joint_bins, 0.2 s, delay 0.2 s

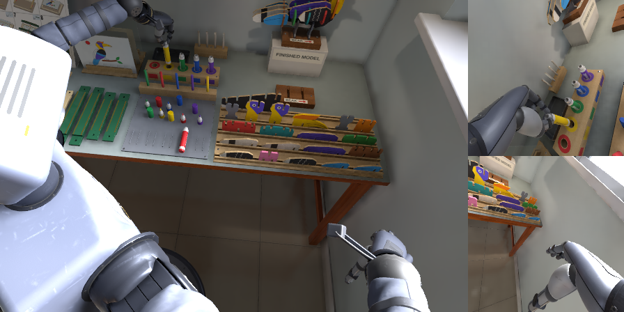R joints 2 127 -25 123 86 -20 39, 436 -427 994, 0 0 -100, 100 0 0, 96, tips 15 -12 123, 21 106 124, 4 106 125, -13 107 122, -28 104 102. L joints 57 63 -49 78 59 -60 15, 634 497 938, 4 10 -99, -100 -8 -5, 1, tips 15 -36 124, 16 -59 125, 7 -45 65, -10 -43 57, -22 -42 52. Torso joints 674. Base. Camera 79 -320 1649, 44 34 -83, 69 -72 6

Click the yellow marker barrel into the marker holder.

128 128 128 128 128 128 128 255 128 128 128 128 128 128 128 128 128 128 128 128 128 128 128 130 125 128 123 131 124 124 0 128 128 128 128 128 128 128 128 128 128 128 128 128 128 128 128 128 128 128
